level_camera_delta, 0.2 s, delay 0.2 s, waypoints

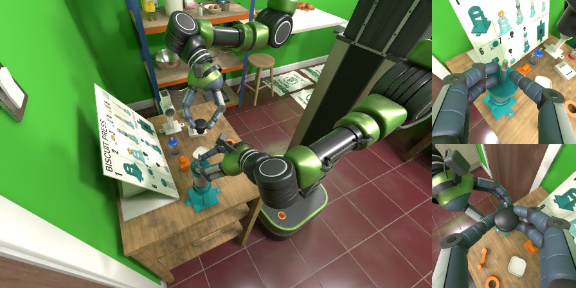R -33 355 379, -7 71 -70, -100 0 9, 22, tips 0 -19 144, 12 22 146, -12 19 146. L -35 447 321, -79 54 29, 35 0 94, 15, tips 0 16 145, 12 -16 146, -12 -16 146. Base. Camera 662, 1 76 66, 100 -1 0

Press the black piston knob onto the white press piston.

R500499499499501500486t500532483i500466483m500472487 L500500500500500500487t500493500i500507500m500506500 B500500500
